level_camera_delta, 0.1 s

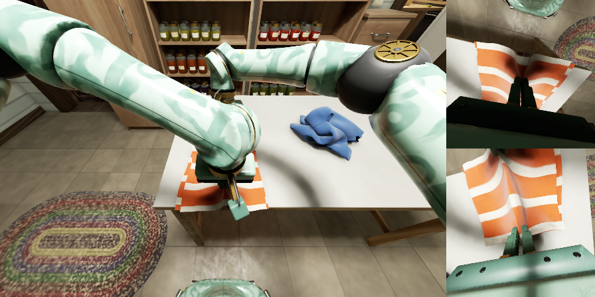R -1 341 340, 0 97 -26, -100 -1 0, 9. L 4 343 183, 0 99 17, -100 0 0, 4. Base. Head 0 49. Camera 428, 0 75 66, 100 0 0

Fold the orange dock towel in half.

R500495501500500500496 L500496502500500500496 B500500500
